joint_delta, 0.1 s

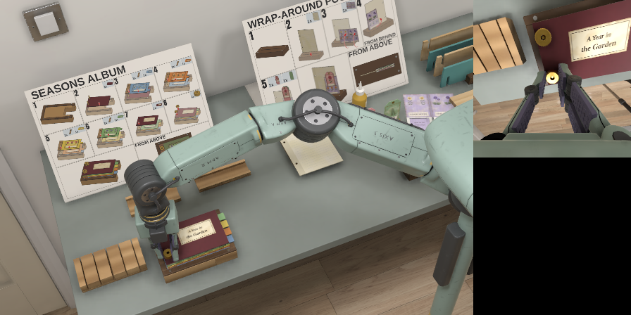R joints -43 110 -114 55 -60 84 108, 465 619 80, 0 0 -100, -26 -97 0, 20. Torso joints 618. Base. Camera -391 688 1337, 62 -19 -76, -39 -92 -9

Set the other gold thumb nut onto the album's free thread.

R492519456503543478787492 B500500500
